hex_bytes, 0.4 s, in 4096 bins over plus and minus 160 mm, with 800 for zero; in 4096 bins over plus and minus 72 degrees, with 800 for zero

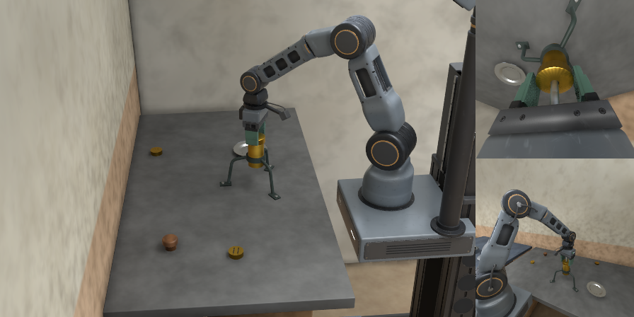R 31 899 1733, -1 100 0, -33 0 -94, 58. Base. Camera 1069, -1 49 87, 100 3 0

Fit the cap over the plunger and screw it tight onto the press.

80080080080080080638B800800800
